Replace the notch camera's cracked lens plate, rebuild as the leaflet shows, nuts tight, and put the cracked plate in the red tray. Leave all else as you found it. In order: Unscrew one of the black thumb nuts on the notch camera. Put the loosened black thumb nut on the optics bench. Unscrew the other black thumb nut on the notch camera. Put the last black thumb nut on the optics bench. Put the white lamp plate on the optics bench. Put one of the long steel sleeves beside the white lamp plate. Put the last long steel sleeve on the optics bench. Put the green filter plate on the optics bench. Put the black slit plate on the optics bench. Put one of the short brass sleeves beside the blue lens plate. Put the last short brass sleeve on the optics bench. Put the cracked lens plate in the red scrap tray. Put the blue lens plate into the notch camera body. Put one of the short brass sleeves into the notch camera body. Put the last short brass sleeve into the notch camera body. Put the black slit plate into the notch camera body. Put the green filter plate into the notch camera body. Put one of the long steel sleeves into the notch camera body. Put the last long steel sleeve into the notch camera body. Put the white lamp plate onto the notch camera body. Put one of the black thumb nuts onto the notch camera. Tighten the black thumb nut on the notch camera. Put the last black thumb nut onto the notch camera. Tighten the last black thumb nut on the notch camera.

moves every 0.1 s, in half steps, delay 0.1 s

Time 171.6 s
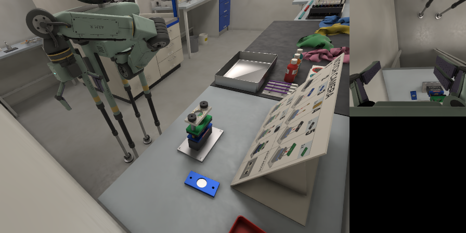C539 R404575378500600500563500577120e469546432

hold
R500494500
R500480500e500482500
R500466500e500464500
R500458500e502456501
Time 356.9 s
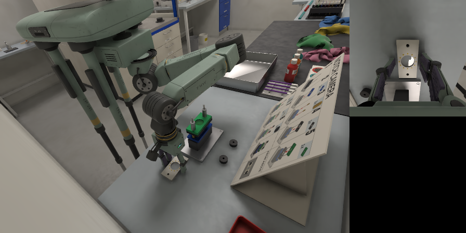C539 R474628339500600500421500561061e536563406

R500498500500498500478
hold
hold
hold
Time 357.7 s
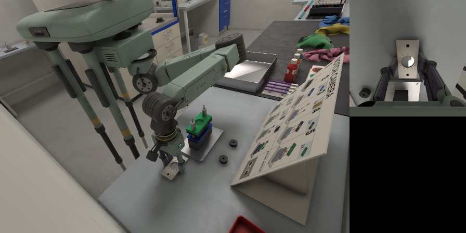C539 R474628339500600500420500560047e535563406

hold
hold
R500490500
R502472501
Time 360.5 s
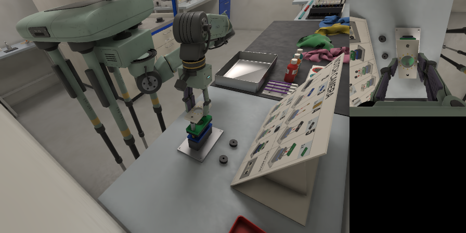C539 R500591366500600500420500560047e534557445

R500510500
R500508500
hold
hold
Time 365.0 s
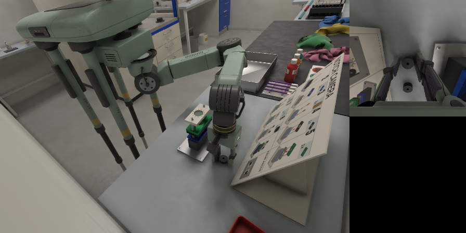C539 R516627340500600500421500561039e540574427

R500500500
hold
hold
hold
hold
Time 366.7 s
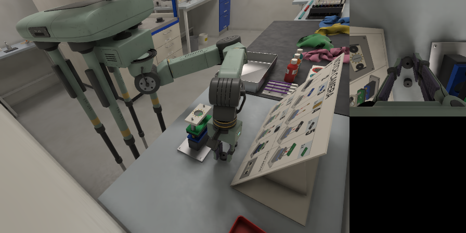C539 R516620340500600500421501561026e539570427

R485394511502446501500
R478424517502422501500
R474450522500404500500
R470462525500392500500e478450528
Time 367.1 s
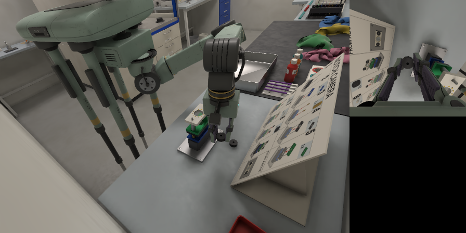C539 R513598343500600500402500521026e534553430

R470464525499390502500e485470520
R471466523499392502500e489482515
R471466523502392501500e490482513
R471468523502394501500e492486510
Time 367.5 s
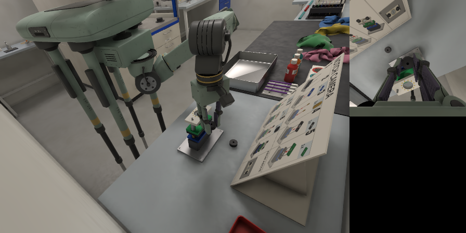C539 R507591347500600499412500453026e532548433

R471470523500394500500e496492509
R472476525500392500500e497496512
R472482525500392500500e492490514
R471492523501396503500e492490514
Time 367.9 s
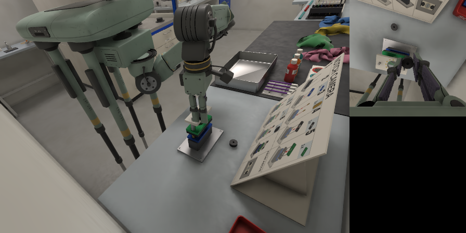C539 R501585352501600500471500404026e530546435

R472498521501400503500e499500508
R480510518500416500500e497498512
R484520513500434500500e491488518
R490520509500464500500
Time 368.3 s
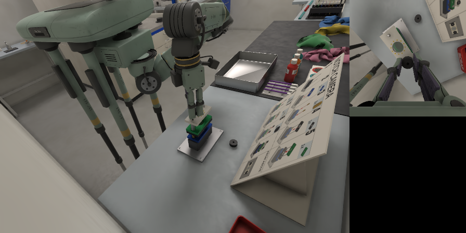C539 R496585357500600500540500408026e529544438

R497514503500488500500
R500508500
hold
R500500500
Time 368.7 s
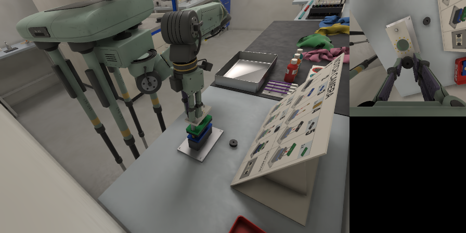C539 R494588358500600500554500416026e528543440

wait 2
R500504500
R500508500
R500510500
R500510500
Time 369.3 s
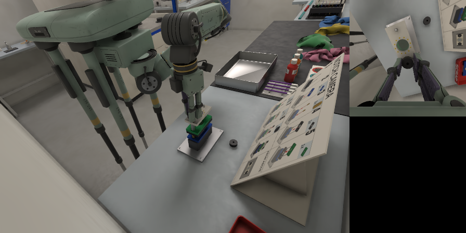C539 R494589358500600500554500416026e528543440

hold
hold
hold
R500500500
R500502500500508500500
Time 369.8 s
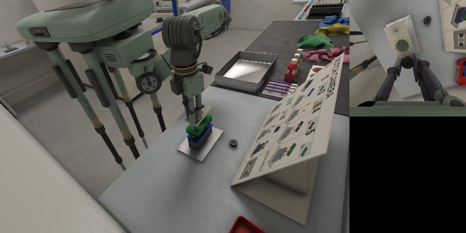C539 R494590358500600500554500416026e528544440

R500502500500548500500
R500502500500592500500e534560471
R500502500500614500500
R500502500502620501500e524548473
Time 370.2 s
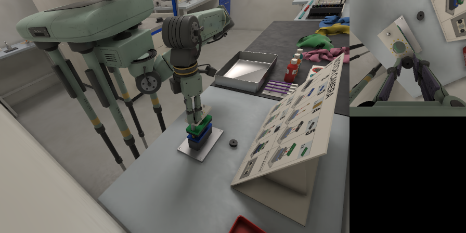C539 R494590358500600500523500403026e532550437

R500502500502622501500e508516490
R500502500500622500500e500500500
R500502500500620500500e502506494
R500502500500622500500e502508494
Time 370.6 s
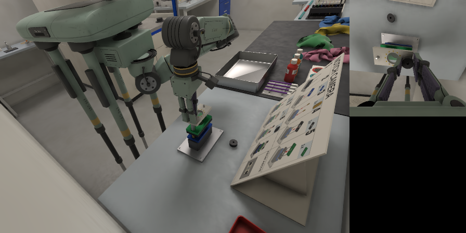C539 R494590358500600500440500420026e535555434

R500502500500622500500e501504498
R500502500500618500500e497494503
R500502500500618500500e497492503
R500502500500620500500e501504498
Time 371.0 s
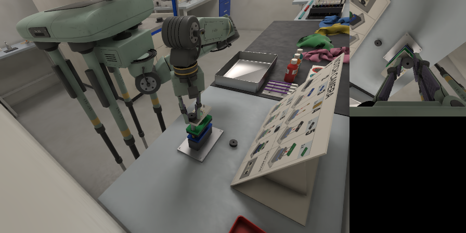C539 R494590358500600500400500496026e535556434

R500502500500620500500e502508494
R500502500500622500500e501502498
R500502500500620500500e499496502
R500502500501620498500e498494504
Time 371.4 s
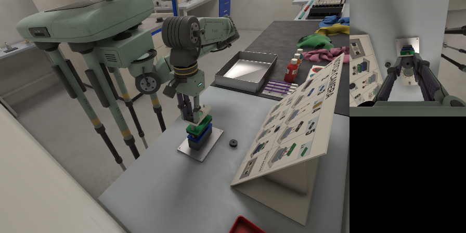C539 R494590358500600500434500575026e535556434

R500502500500620500500e496492505
R500502500500620500500e502506501
R500502500500620500500e504510495
R500502500500620500500e503504499
